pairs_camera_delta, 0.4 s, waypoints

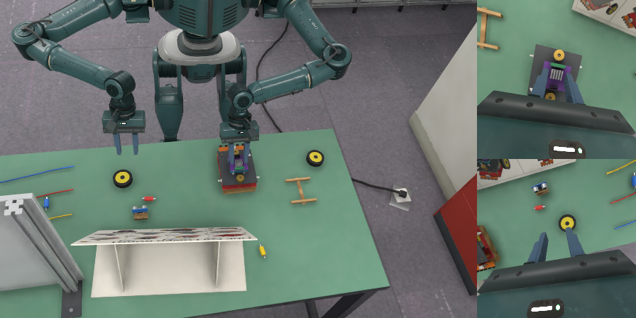R -321 -27 1239, -7 79 61, -99 1 -13, 36. L 0 0 1319, -2 84 54, -98 9 -17, 32. Base. Camera 1194, 9 -55 -83

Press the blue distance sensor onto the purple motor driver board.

R: position x=+21 y=+87 z=-5 rotation rx=-1.5 ry=-1.9 rz=-3.1 grip=+26 | L: position x=+38 y=-37 z=-11 rotation rx=+2.6 ry=-2.9 rz=+1.6 | base forward=+0 left=+0 turn_left=+0.0
